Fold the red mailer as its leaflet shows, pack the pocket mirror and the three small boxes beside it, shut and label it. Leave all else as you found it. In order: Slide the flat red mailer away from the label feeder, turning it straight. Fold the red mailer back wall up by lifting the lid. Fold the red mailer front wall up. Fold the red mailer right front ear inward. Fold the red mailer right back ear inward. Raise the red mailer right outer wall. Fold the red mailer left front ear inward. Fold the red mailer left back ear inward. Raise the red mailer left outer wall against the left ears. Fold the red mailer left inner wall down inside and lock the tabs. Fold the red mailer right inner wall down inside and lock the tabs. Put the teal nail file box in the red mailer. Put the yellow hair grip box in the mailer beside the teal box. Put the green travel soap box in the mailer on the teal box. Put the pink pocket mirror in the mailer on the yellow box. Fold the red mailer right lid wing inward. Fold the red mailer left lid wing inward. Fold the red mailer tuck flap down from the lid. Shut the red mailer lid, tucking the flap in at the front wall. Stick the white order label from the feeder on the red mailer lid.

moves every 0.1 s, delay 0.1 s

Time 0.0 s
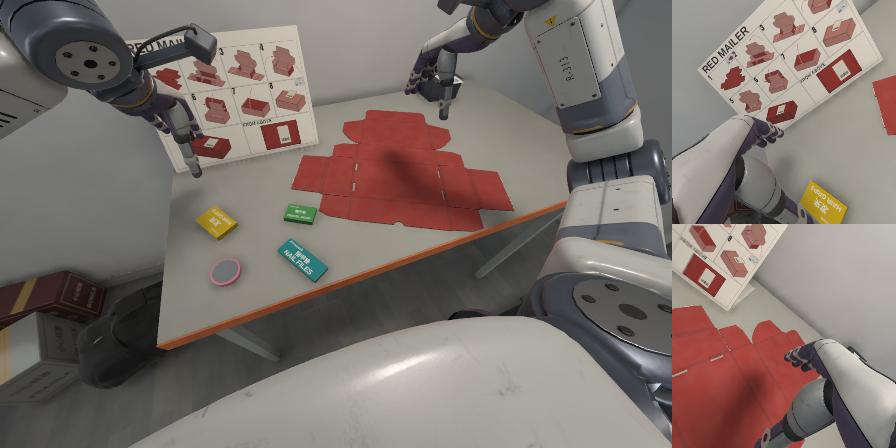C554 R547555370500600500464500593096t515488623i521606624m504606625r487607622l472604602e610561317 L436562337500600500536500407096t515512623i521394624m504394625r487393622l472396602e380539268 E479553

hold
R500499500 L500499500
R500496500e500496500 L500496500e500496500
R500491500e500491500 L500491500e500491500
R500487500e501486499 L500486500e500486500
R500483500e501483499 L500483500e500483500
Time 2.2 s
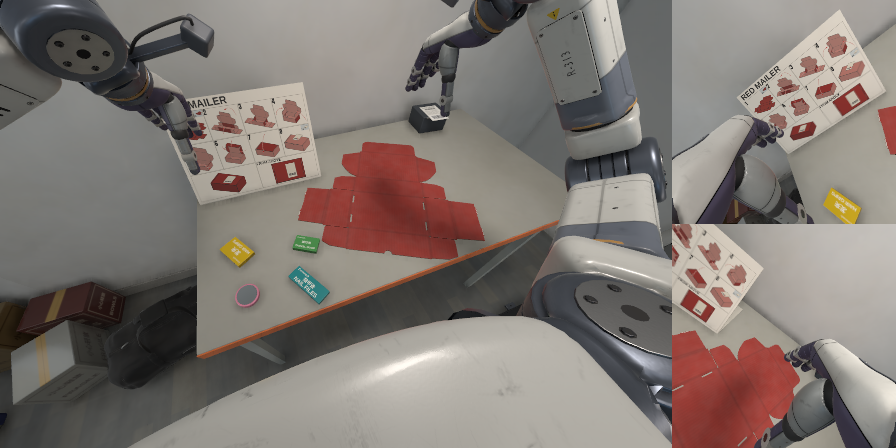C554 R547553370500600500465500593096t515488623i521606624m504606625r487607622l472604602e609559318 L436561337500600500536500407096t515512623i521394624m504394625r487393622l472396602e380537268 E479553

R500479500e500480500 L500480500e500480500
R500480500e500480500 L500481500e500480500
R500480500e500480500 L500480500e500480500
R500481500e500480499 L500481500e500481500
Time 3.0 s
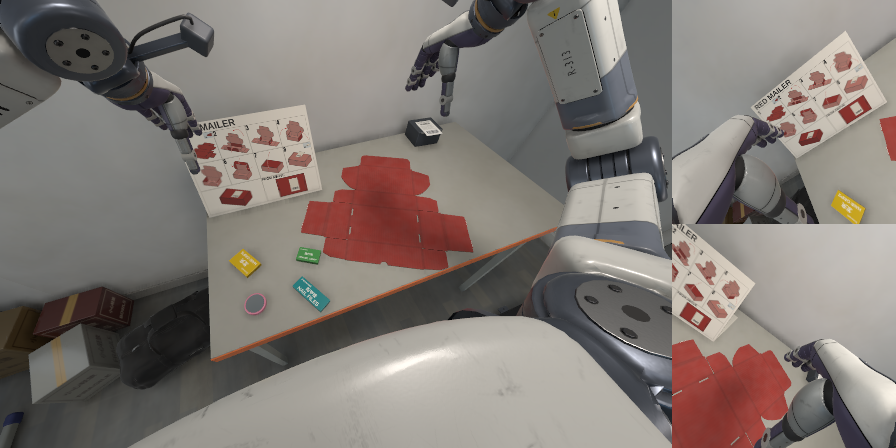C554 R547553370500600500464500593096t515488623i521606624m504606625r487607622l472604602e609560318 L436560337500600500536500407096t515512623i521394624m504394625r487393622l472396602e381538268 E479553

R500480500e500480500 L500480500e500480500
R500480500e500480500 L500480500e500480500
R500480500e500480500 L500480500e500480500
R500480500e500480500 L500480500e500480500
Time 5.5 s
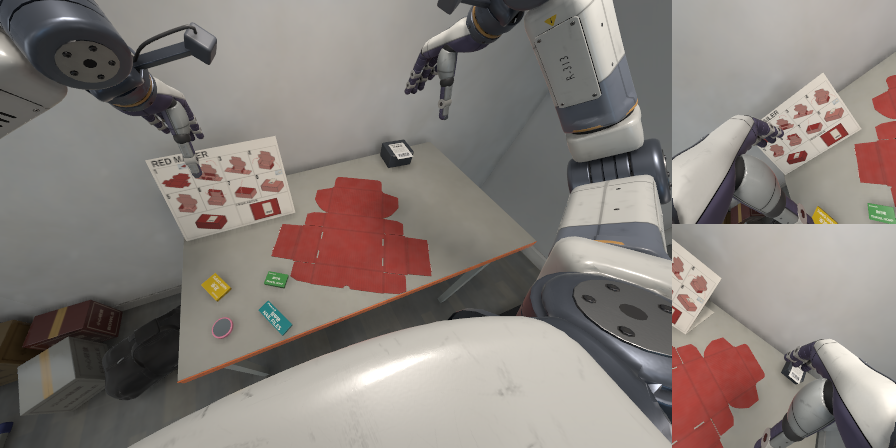C554 R547555370500600500465500593096t515488623i521606624m504606625r487607622l472604602e611561317 L437562337500600500536500407096t515512623i521394624m504394625r487393622l472396602e381539268 E479553

B500430500
B500431500
B499433500
B499436500
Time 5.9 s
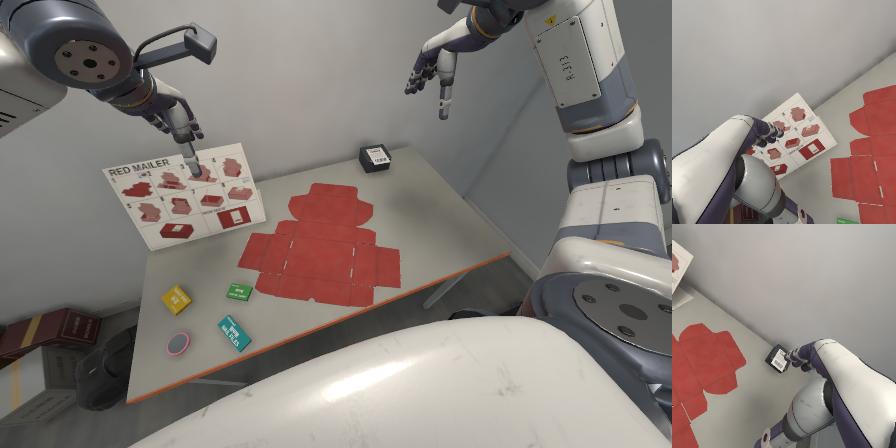C554 R547555370500600500464500593096t515488623i521606624m504606625r487607622l472604602e610561317 L436562337500600500536500407096t515512623i521394624m504394625r487393622l472396602e380539268 E479553

B500442500
B500450500
B500457500
B500466500
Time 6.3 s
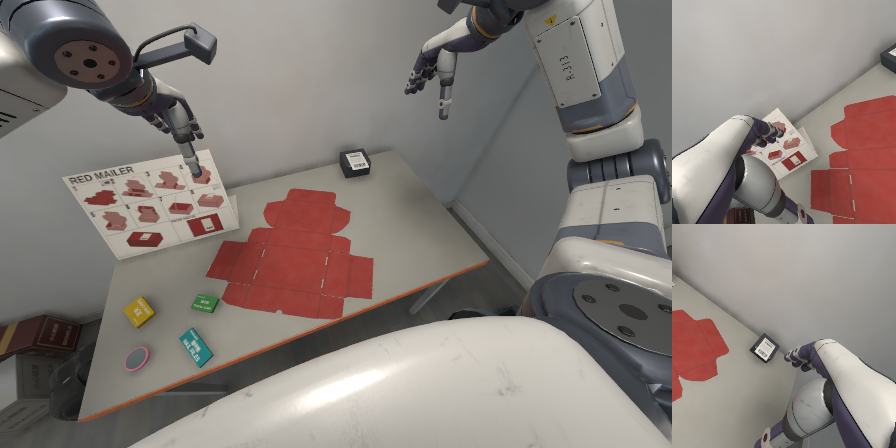C554 R547555370500600500464500593096t515488623i521606624m504606625r487607622l472604602e612561318 L436562337500600500536500407096t515512623i521394624m504394625r487393622l472396602e382539268 E479553

B500475500
B500485500
hold
hold
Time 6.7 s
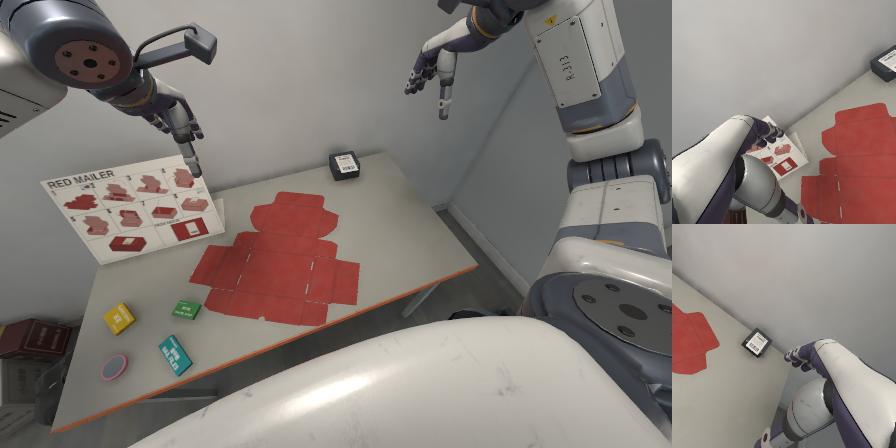C554 R547555370500600500464500593096t515488623i521606624m504606625r487607622l472604602e609560317 L436562337500600500536500407096t515512623i521394624m504394625r487393622l472396602e379539267 E479553

hold
hold
hold
hold
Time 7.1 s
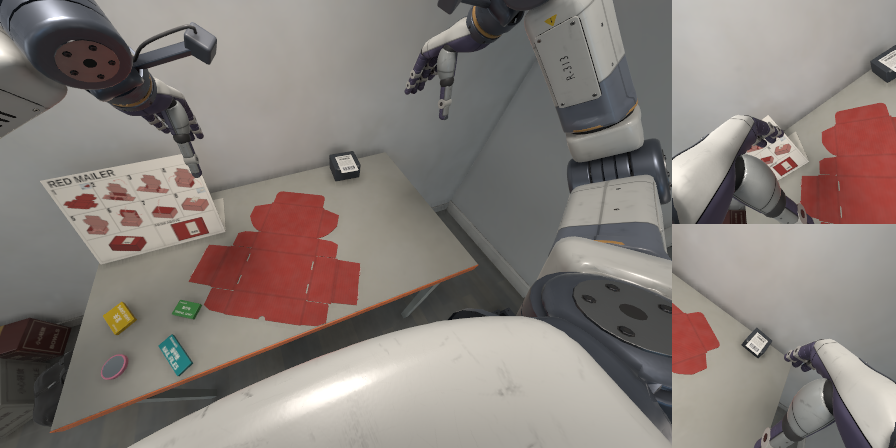C554 R547555370500600500464500593096t515488623i521606624m504606625r487607622l472604602e611561317 L436562337500600500536500407096t515512623i521394624m504394625r487393622l472396602e381539268 E479553

E504501
E523503
E551507
E574510
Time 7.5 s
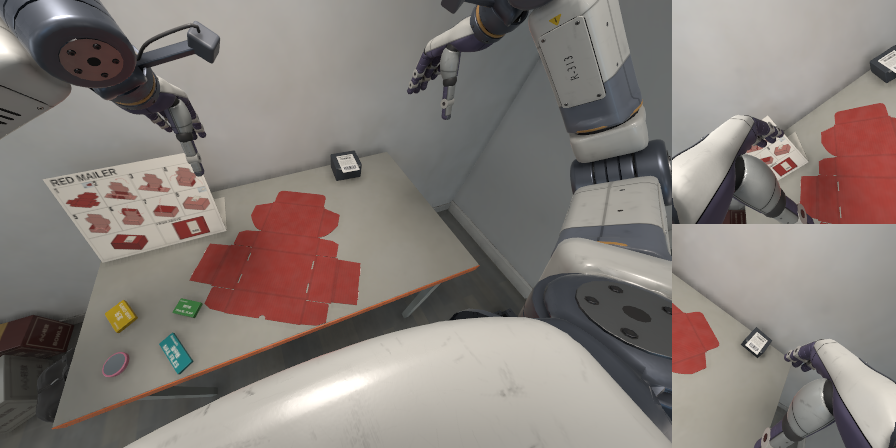C554 R550555369500600500467500594096t515488623i521606624m504606625r487607622l472604602e612560315 L439562339500600500534500406096t515512623i521394624m504394625r487393622l472396602e381539270 E481553

E577510
E557507
hold
hold
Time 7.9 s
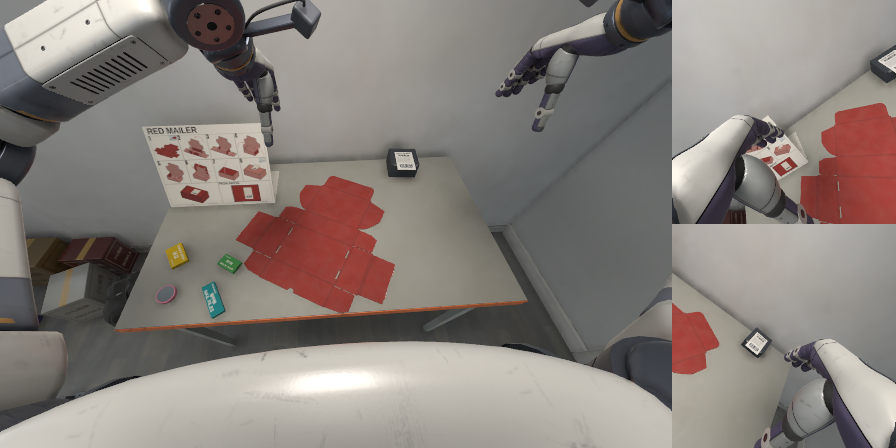C556 R584554352500600500492500600096t515488623i521606624m504606625r487607622l472604602e630560283 L469561352500600500508500400096t515512623i521394624m504394625r487393622l472396602e395538301 E496555

hold
hold
hold
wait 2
Lt511493502i500495498m500498500
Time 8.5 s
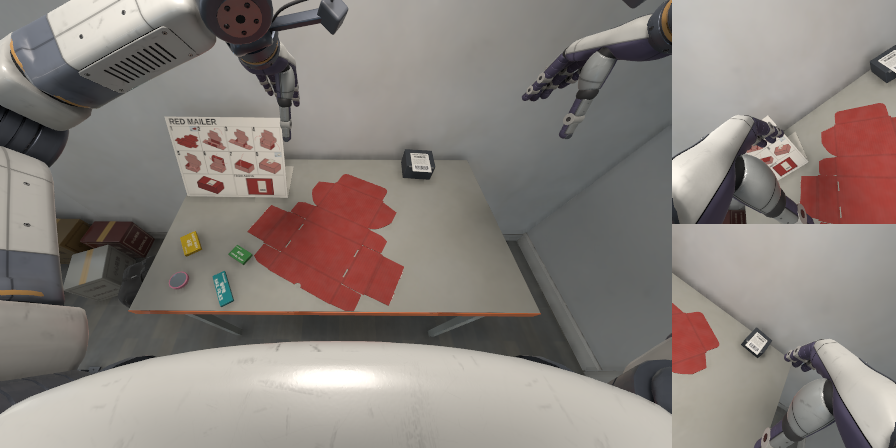C556 R593554346500600500500500600096t515488623i521606624m504606625r487607622l472604602e633560274 L478561354500600500501500400096t515512623i521394624m504394625r487393622l472396602e401538309 E500556

Lt543468499i502485493m500490498r499495498l499499499
Lt559437483i504470481m500476494r498486495l496494496
Lt545415463i505471479m500462483r497472485l492487490
Lt500414453i504477479m500466480r496470481l491485487
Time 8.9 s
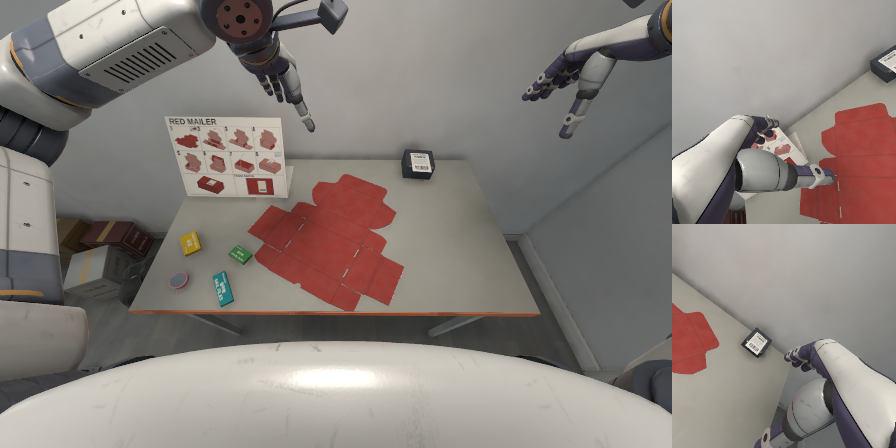C556 R593554346500600500500500600096t515488623i521606624m504606625r487607622l472604602e634560274 L478561354500600500501500400088t557483622i523378617m504382623r487387620l471396602e401538309 E500556

Lt483445467i502490489m500483488r497480484l492488488
Lt481474485m501491492r498490490
Lt490492496r499496495
Lt493496499m500497497l499496496
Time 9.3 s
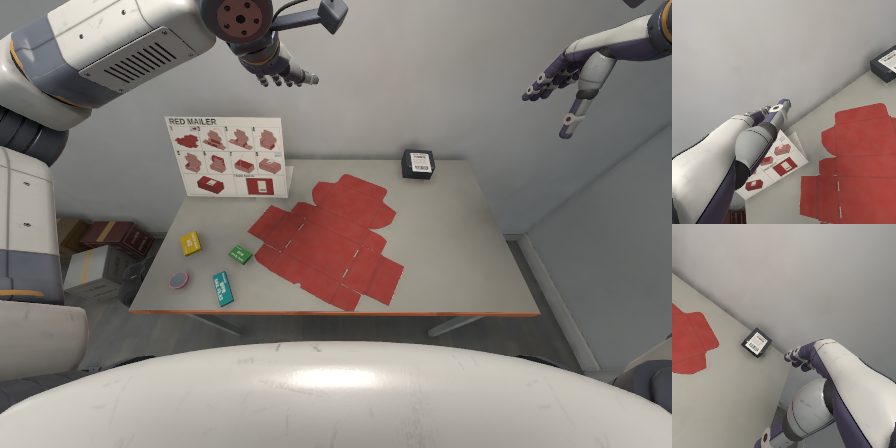C556 R593554346500600500500500600096t515488623i521606624m504606625r487607622l472604602e633560274 L478561354500600500501500400031t562400576i526359601m504349605r483358600l462382591e401538309 E500556

Rt511507502i500505498m500502500 Lt496498499
Rt543532499i502515493m500510498r499506498l499501499
Rt559563483i504530481m500524494r498514495l496506496 Ll499498497
Rt545585463i505529479m500538483r497528485l492513490 Lt500500499l499498497
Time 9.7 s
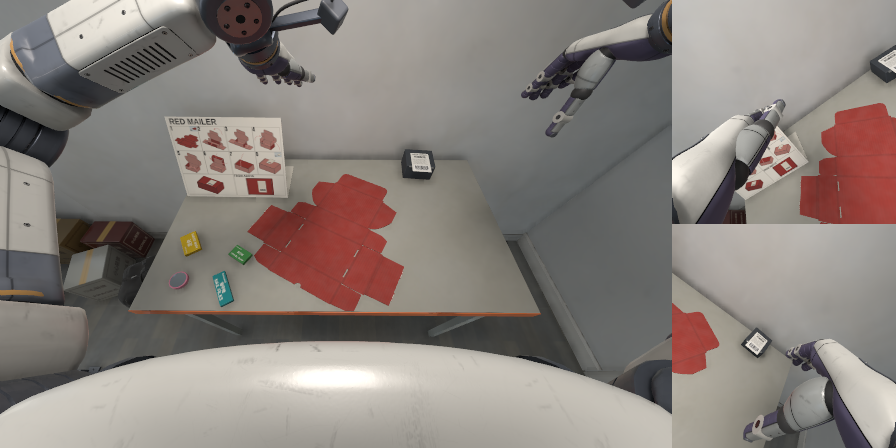C556 R593554346500600500500500600094t544505625i522616620m504613624r487610621l472604602e633560274 L478561354500600500501500400028t555396575i526360601m504347603r482355598l461379588e401538309 E500556

Rt501586453i504523479m500534480r496529480l491515487
Rt483555467i502510489m501517488r497520484l492512488
Rm501509491r498510491
Rt490507497i500503496r499505495
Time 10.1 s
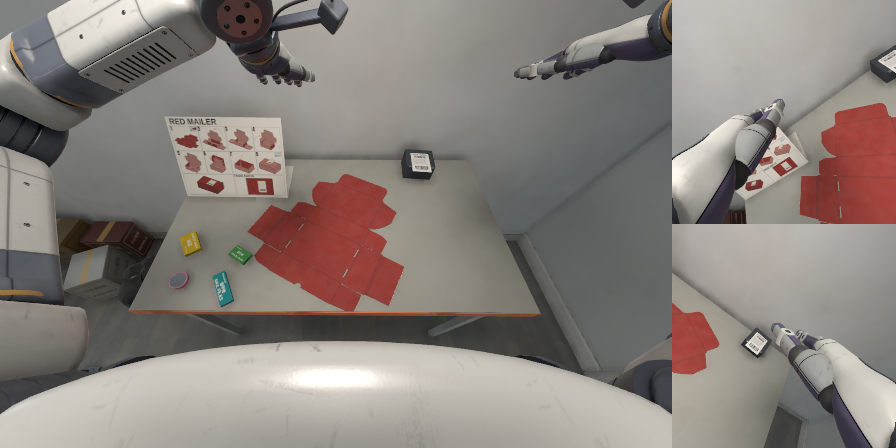C556 R593554346500600500500500600032t564598577i526641601m504650606r483641601l462618592e633560274 L478561354500600500501500400028t555396574i526360601m504347603r482355598l461379588e401538309 E500556

Rt493504499l499504496
R499500500
R497502501500500502500l499503496
R494504502500501504500t499501499l499502497
